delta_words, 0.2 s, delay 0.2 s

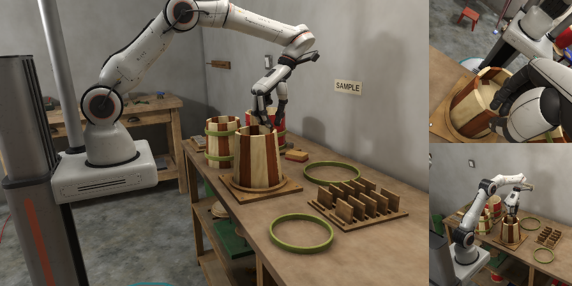R 183 269 1063, 6 100 -1, -96 6 -27, 11, tips 21 50 177, 34 82 178, 9 83 178, -14 61 79, -31 59 72. Base. Camera 494, -2 30 95, 100 8 0

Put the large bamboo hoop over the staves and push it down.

R left 7 up 16 away 61 cw 12 open 10t501496500i500506500m500505500r500497511l501496509
